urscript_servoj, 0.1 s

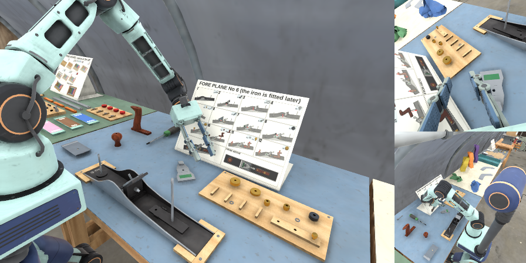R joints -21 46 -23 101 -33 59 -36, 468 -162 71, -22 -71 -67, -90 41 -13, 45. Torso joints 310. Base. Camera -54 -507 423, 74 53 -41, 60 -80 4
servoj([-0.3711, 0.7948, -0.3970, 1.7699, -0.5841, 1.0283, -0.6329])
rq_move(173)
set_torso([0.310])
set_base([0.000, 0.000, 0.0000])

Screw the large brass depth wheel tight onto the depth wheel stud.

servoj([-0.3417, 0.8718, -0.4345, 1.7706, -0.7037, 0.9883, -0.6998])
